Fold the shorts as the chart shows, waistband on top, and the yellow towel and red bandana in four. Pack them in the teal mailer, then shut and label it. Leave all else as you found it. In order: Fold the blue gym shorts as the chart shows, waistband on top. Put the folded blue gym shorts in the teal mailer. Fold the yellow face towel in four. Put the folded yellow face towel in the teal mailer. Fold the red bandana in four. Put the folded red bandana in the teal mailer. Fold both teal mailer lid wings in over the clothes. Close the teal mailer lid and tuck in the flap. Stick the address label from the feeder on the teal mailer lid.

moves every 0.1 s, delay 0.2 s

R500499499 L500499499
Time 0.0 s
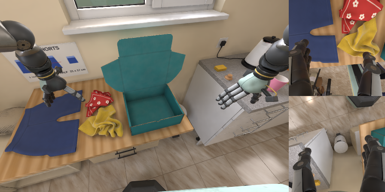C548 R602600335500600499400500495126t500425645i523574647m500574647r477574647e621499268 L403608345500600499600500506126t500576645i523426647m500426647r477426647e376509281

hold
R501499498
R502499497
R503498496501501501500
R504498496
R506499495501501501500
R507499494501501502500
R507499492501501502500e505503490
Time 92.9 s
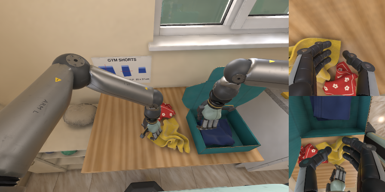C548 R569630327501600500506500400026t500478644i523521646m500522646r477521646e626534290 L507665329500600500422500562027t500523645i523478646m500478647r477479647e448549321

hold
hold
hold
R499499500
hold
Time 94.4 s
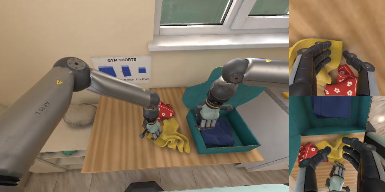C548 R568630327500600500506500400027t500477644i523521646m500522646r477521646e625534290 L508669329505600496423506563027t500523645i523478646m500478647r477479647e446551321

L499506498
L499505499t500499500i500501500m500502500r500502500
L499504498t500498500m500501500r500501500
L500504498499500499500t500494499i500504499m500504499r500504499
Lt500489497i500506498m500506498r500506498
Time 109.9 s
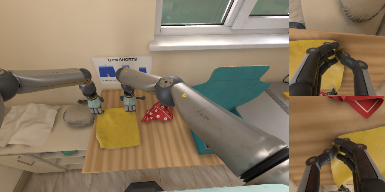C548 R477666373500600500506500400001t500493643i523503645m500512647r477504644e520565318 L423666368500600501495499600002t500507643i523497644m500487648r477497644e397551310

hold
R504488492 L502487494
R505476487 L502476489
R505470485 L503471487500500500500
R504472484 L503473485
R504472483e516477507 L502473485
R503473483e513472504 L502473485
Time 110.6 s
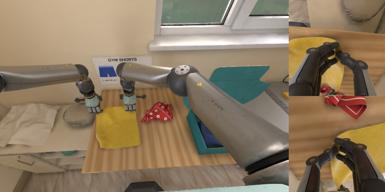C548 R478656368500600501506501400001t500494643i523503645m500512647r477504644e530559323 L423656364500600501495499600002t500507643i523497644m500487648r477497644e392546307

R503474482e511474504 L502474484
R504475482e512480503 L503475483
R504476481e510478501 L503476482
R504476481e509477500 L503475482
R504476480e508479499 L503476480
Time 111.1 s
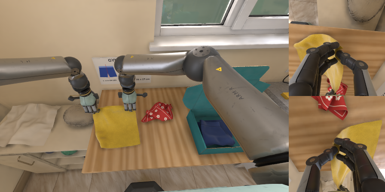C548 R479643359500600501505501400001t500494643i523503645m500512647r477504644e540546326 L424643356500600501495499600002t500507643i523497644m500487648r477497644e385538302

R504476478e507477498 L502476479e493486490
R504477478499500500500e508480498 L503477479499500500500
R504478478e508484498 L503477478
R504479476e505477495 L503478477
R504478475e505475494 L504478476
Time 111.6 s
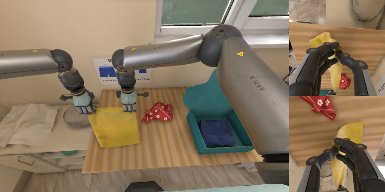C548 R480630348500600500505500400001t500494643i523503645m500512648r477504644e545533325 L425630345500600501495499600002t500507643i523497644m500487648r477497644e379530295

R503478474 L504478474
R504478473 L504478473e493487486
R504478473e505479493 L504479473e495482485
R504480472e503476491 L504479472e494486485
R504480470 L504480470e493488484
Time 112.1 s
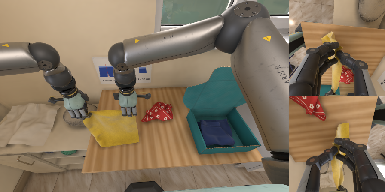C548 R482618335500600500505500400001t500494643i523503645m500512648r477504644e550522323 L426618332500600501494499600002t500507643i523497644m500487648r477497644e374524286

R504480469 L504480470e495484483
R504481469 L504481470e495486482
R504483471 L504482471e494492483
R503489482 L503489481
hold
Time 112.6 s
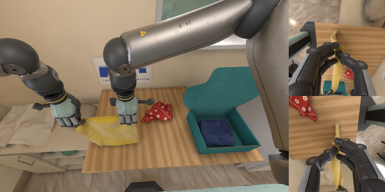C548 R483607319500600500505500400001t500494643i523503645m500512648r477504644e553511319 L427607316500600501494499600002t500507643i523497644m500487648r477497644e370516276

hold
hold
hold
hold
R502499497 L502498497
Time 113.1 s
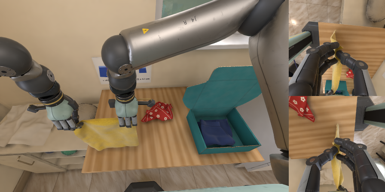C548 R483606316500600500505500400001t500494643i523503645m500512648r477504644e554510318 L428606313500600500494500600002t500507643i523497644m500487648r477497644e369515273

R503499497 L502497497
R503499498
hold
R501499499
hold
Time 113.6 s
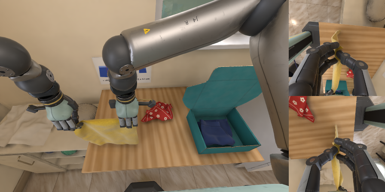C548 R484606316500600500505500400001t500494643i523503645m500512648r477504644e554510319 L428605313500600500494500600002t500507643i523497644m500487648r477497644e369515273

hold
hold
hold
hold
hold
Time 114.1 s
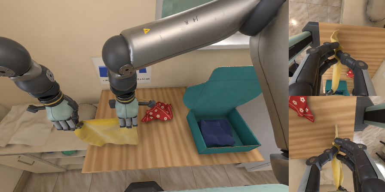C548 R484605315500600500505500400001t500494643i523503645m500512648r477504644e554510318 L428605313500600500494500600002t500507643i523497644m500487648r477497644e369515273

hold
R515499490 L515499490
R529499482 L529499481
R534499482 L534499481
R531500486 L532499485
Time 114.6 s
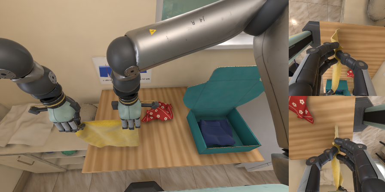C548 R488605313500600500505500400001t500494643i523503645m500512648r477504644e557510318 L432605310500600500494500600002t500507643i523497644m500487648r477497644e371515274

R527500491 L527500489e517490516
R523500493 L522500492e517490515
R520500495 L520500495e516493515
R518500497 L518500497e515496513
R516500498 L516500498e513497511
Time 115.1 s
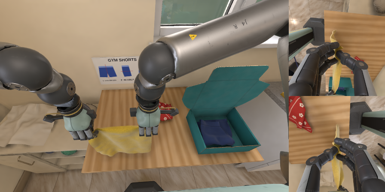C548 R502606307500600500505500400001t500494643i523503645m500512648r477504644e570510317 L446606304499600500494500600002t500507643i523497644m500487648r477497644e379509284

R513500500 L513500500
R510502505 L510502505
R507504511e507502499 L507504511
R505507518e503494496 L505507518
R504510524e500495497 L504509524
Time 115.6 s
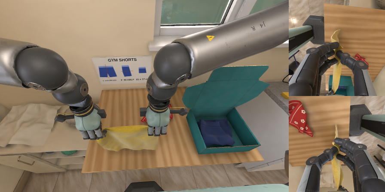C548 R509607309500600500505500400001t500494643i523503645m500512648r477504644e578511316 L453607305500600500494500600002t500507643i523497644m500487648r477497644e386507290

R502511527e499503502 L502511526
R501512527 L501512527
R500513525 L500513526
R500515523 L499515523
R499517523 L499517522
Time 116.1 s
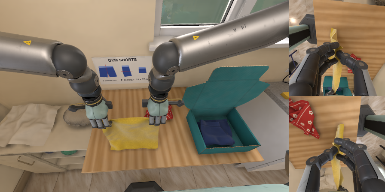C548 R511613322500600499505499400001t500494643i523503645m500512648r477504644e579512316 L455613319500600500494500600002t500507643i523497644m500487648r477497644e391511296

R499518522 L499518522
R498519521 L498519521e509511511
R499519518 L499519518e508510510
R499518515e495517507 L499518515e507511509
R500517513 L500517513
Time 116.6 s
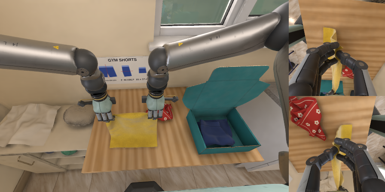C548 R510624335500600499506499400001t500494643i523503645m500512648r477504644e575519320 L454623332500600500495500600002t500507643i523497644m500487648r477497644e395517302

R500517511 L500517511
R500517510 L500517510
R499518509 L499517509
R499517508 L499517508
R500517506 L500517506
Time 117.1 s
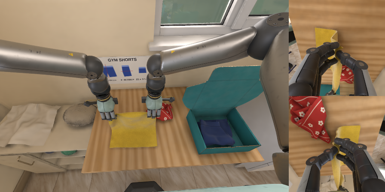C548 R510634342500600500505500400001t500494643i523503645m500512648r477504644e573526323 L454633339500600500494500600002t500507643i523497644m500487648r477497644e398523307

R500516504 L500516504
R500509501 L500509502
R501502499
L501499498
hold
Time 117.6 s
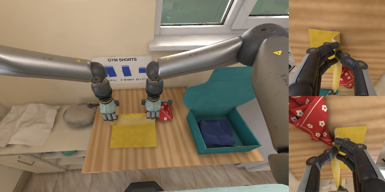C548 R510641345500600500506500400001t500494643i523503645m500512648r477504644e570532324 L454641342500600500495500600002t500507643i523497644m500487648r477497644e400529309

hold
hold
R500499501 L500500500
R499499501 L499500500
hold
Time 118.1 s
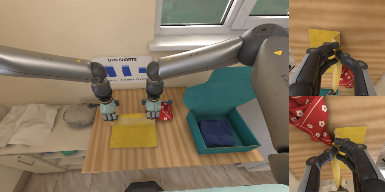C548 R510641345500600500505500400001t500494643i523503645m500512648r477504644e570532325 L454641342500600500495500600002t500507643i523497644m500487648r477497644e400529309

L500499499
hold
hold
R501503493504500500500 L501502494503500500500
R501507487507500501500 L501506488506500500500
R502509483508500501500 L501508484508500500500
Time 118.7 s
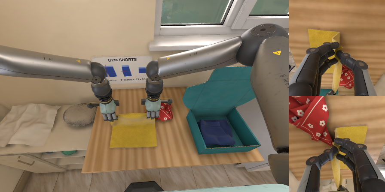C548 R509641345500600501505501400001t500494643i523503645m500512648r477504644e570532325 L453641342500600501494499600002t500507643i523497644m500487648r477497644e400529309

R502509483508500501500 L501509484508500501500e489516498
R501510484507500501500 L500510485508500501500e492517499
R501511484507500500500 L500512485508500501500
R501513482508500500500 L501514484508500501500
R502515481509500500500e490508503 L501515482509500500500
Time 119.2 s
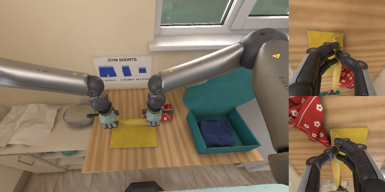C548 R510647338499599515506515401001t500493643i523503645m500512647r477504644e572535325 L454647335499599515495485599002t500507643i523497644m500488648r477497644e395534308

R502516480509501501500 L501515480509500500500
R501516480509500501500 L500516480509499501500e502522504
R502516481509500500500 L501517482509500501500e500529504
R502516483509500500500 L502516485509500501500e501529503
R500514486508500501500 L501514487508500500500e500527499
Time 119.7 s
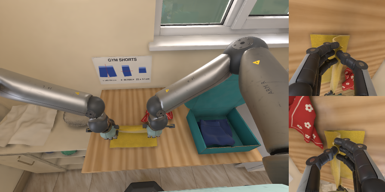C548 R510656328498595531505531405001t500493643i523503645m500512647r477504644e566540327 L454656326498595531495469595002t500507644i523497644m500488648r477497644e395542309

R501513488507501501500 L501513488507501500500e498527497
R502512489506501500500 L501512489507501501500e500525499
R501511490507501500500 L501511491507500501500
R502512491507501500500i500499500 L500511492506500501500
R501512492506500500500 L501511492506501500500e499520495
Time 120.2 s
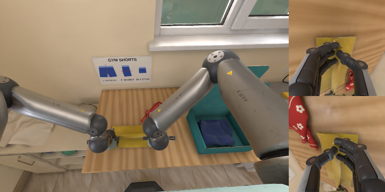C548 R511664322498590544504544410001t500493643i523503645m500512647r477504644e555550328 L454664320498590545496455589002t500507644i523497644m500488648r477497644e395558309

R501510494506501500500 L501510494507501500500e495522493
R500508495506501500500 L500508495506500500500e496519493
R500504496504500500500 L500504496504500500500e498509496
hold
Rm500491497
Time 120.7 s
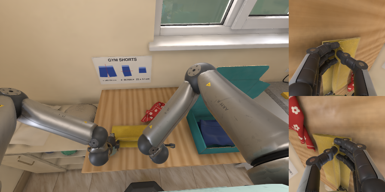C548 R511669319498584554503554416001t500493643i523502645m500512647r477504644e544559326 L454669317498584554496446584002t500508644i523497644m500488647r477497644e395568307

hold
hold
L501499499
R501499498499500500500t500506497i500501500r500500501 L501499498498500500500t500493497i500499501m500509497
R501499497496500500500t500502499i500504501m500494498r500502501 L501498497495500500500t500498499i500497501m500506498r500497501
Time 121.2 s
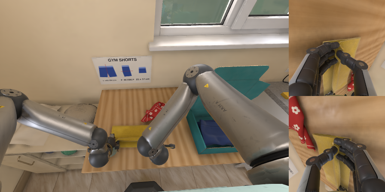C548 R511669319498584554504554416001t500493643i523502645m500512647r477504644e543560326 L454669317498584555497445584002t500508644i523497644m500488647r477497644e395569307

R501499497494500500500t500495501i500508502m500499499r500507502 L502498497494500500500t500504501i500493502m500501499r500493502
R501498497493500500500t500493501i500509501m500501499r500508501 L502498497494500500500t500507501i500492502m500499499r500491502
R501498496493500500500i500506501m500500499r500506501 L501498497493500500500t500506501m500500499
R500498496493500500500t500492501i500506501m500503500r500506501e522497502 L501498496493500500500t500507501i500494501m500497500r500494501
R500498496493500500500t500496501m500502500r500503501e522499501 L501499496493500500500t500503500i500497500m500498500r500497500
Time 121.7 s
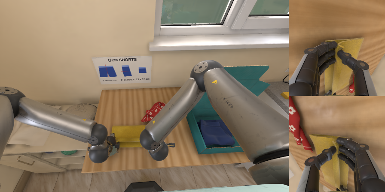C548 R511669318499589546504546411005t500489644i523510646m500512647r477510646e548558327 L454669316498589546496454588006t500512645i523490646m500488647r477490646e394567307

R501499496493500500500t500495500i500506500m500505500r500505500 L502498496493500500500t500505500i500495500m500495500r500495500
R501499496493500500500t500498500i500503500m500503500r500503500 L502498496493500500500t500502500i500498500m500498500r500498500
R501498497493500500500t500495500i500505500m500505500r500505500 L501498497493500500500t500505500i500495500m500495500r500495500
R500498497493500500500t500498500i500502500m500502500r500502500 L500499497493500499500t500502500i500498500m500498500r500498500
R500498497494500500500t500495500i500505500m500505500r500505500 L501499496494500499500t500505500i500495500m500495500r500495500
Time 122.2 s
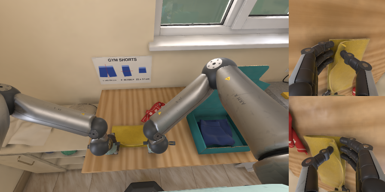C548 R511669316499594534504534406016t500483645i523516647m500516647r477516646e557556328 L455668314498594534496466594015t500517645i523485647m500484647r477484646e393563307

R501499496494500500500t500498500i500502500m500502500r500502500 L501498496494500500500t500502500i500498500m500498500r500498500
R501499496493500500500t500495500i500505500m500505500r500505500 L501498497493500500500t500505500i500495500m500495500r500495500
R501499497494500500500t500495500i500504500m500504500r500504500 L501499498495500500500t500505500i500495500m500496500r500495500
Ri500504500r500504500 L501499498498500500500m500496500
Rm500502500
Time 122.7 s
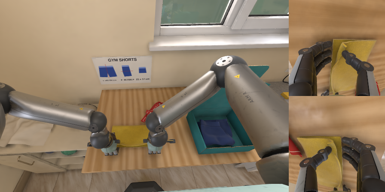C548 R511668314499598522504522402026t500478645i523521647m500521647r477521647e563554327 L455668313499598522496478597026t500522645i523479647m500479647r477479646e392561307

L500499499
hold
R501500499497500500500 L500500499496500500500
R502502500490500499500 L499502500490500500500
R503502499485500499500 L498502499486500499500
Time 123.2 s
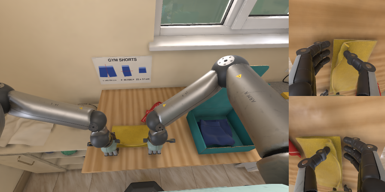C548 R511668314499598520504520402032t500474645i523524647m500524647r477524647e564554327 L455668312499598520496480598032t500525645i523476647m500476647r477476647e392561307

R503501496484500500500 L498501495484500499500
R503499493486500500500 L498499492485500499500
R503499490489500500500 L499498489488500499500
R503499488492500500500 L498499488492500500500
R503499489494500499500e502499500 L498500488494500500500
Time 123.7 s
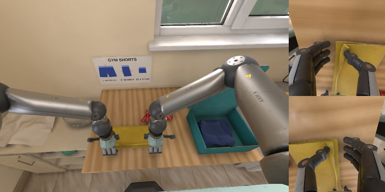C548 R513669311500600494504494400032t500474645i523524647m500524647r477524647e571554326 L453669309500600494496506600032t500526645i523476647m500476647r477476647e390559306

R503499489495500499500e500500500 L499499488495500500500
R502499489495500500500t500501500e500499500 L499499489495500500500
R502497489496500500500e501498500 L500497489496500500500t500500499
R502494490e501498500 L501494489
R503487491 L500487491
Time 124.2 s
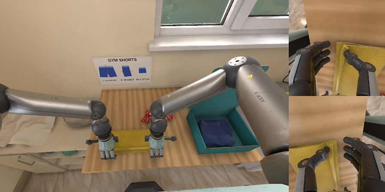C548 R514669306501599483503483401032t500474645i523524647m500524647r477524647e572554326 L453669304501599484496516599032t500526645i523476647m500476647r477476647e390560306

R505479493 L497479493e493485497
R505480496 L497480496
R503490498 L499489498t500500501
hold
L500500500
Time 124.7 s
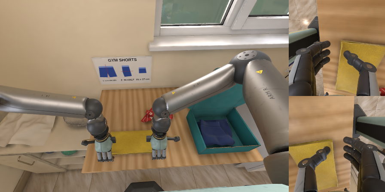C548 R515661302501599483503483402031t500475645i523524647m500524647r477524647e575549326 L452661300501599483496517598032t500526644i523476647m500476647r477476647e387555305

hold
hold
R500499498
R500499498
hold
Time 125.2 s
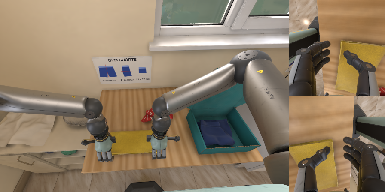C548 R515661302501598483503483402031t500475645i523524647m500524647r477524647e575549326 L452661300501598483496517598032t500526645i523476647m500476647r477476647e387555304

hold
R506492502502504500500 L498496504500493500500
R512485505504509500500 L495493508501486500500
R515483506505511499500 L495493509501484500500
R516484506504511499500 L496494509501483500500
R515484507504511499500 L496494509501483501500
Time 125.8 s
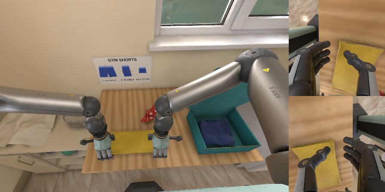C548 R518658304500599485497486401031t500475645i523524647m500524647r477524647e579546325 L450660302502599483486517598032t500526645i523476647m500476647r477476647e385554303

R515485507505511499500 L496495509500484501500
R516486507505511499500 L497497508500484500500
R516487506504511499500 L498497508501483500500
R516488505504511499500 L498497507501483500500
R516488506504511499500 L498498506501484500500e497499497
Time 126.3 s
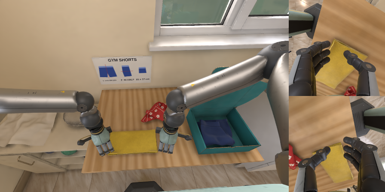C548 R526650308499600495476495403031t500475645i523524647m500524647r477524647e589540321 L448657308507599485456516588032t500526645i523476647m500476647r477476647e380554299

R517489506503513499500 L498499506501484500500e497499497
R517490507502515499500 L499499506501484500500e497500497
R517491506501515499500 L499499506500484500500
R517490506501516499500 L499499505500484501500
R517490506501516498500e513492491 L500500504501483501500
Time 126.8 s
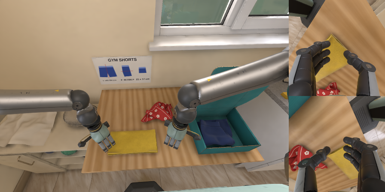C548 R535643312501600501453501412031t500475645i523524647m500524647r477524647e598536316 L447656312510599490430514570032t500526645i523476647m500476647r477476647e377553296

R518491506501516498500e511492491 L501502504501482500500
R518492506502516498500 L501503504500482500500
R518492506502516499500 L501505504500482500500
R518492506501516499500 L503507504500483500500
R519493505501516499500 L503508503500483500500
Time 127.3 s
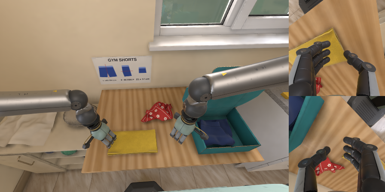C548 R545639316504600502429504430031t500475645i523524647m500524647r477524647e606532310 L447657315512599494411514544032t500526645i523476647m500476647r477476647e376555295

R519493506501516499500 L504508503500483500500
R519494506501516498500 L504510503501482500500
R519494505501516498500 L504511502501482499500
R518495504501515499500 L504511502500484499500
R511497502501509499500 L502506501500490500500
